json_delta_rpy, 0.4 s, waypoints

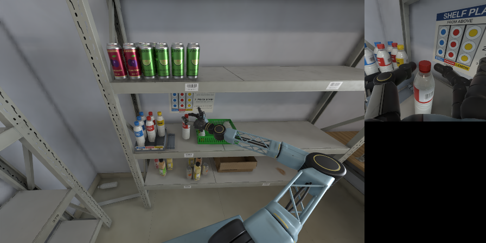R 802 -77 1146, 86 51 1, 51 -86 -1, 44, tips 0 -35 176, 30 125 157, 0 32 178, -30 123 159. Base. Head -15 34. Camera 26 179 1653, 80 -22 -56, -27 -96 0

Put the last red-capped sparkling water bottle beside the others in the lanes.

{"arm": {"position": {"x": -1.6, "y": 3.0, "z": 0.8}, "rotation": {"roll": -3.5, "pitch": 4.7, "yaw": -25.5}, "grip": 0.28, "thumb": {"thumb_x": 0.0, "thumb_y": 0.0, "thumb_z": 0.1}, "middle": {"middle_x": 0.0, "middle_y": -0.2, "middle_z": -0.1}, "ring": {"ring_x": 0.0, "ring_y": 2.8, "ring_z": -2.8}}}
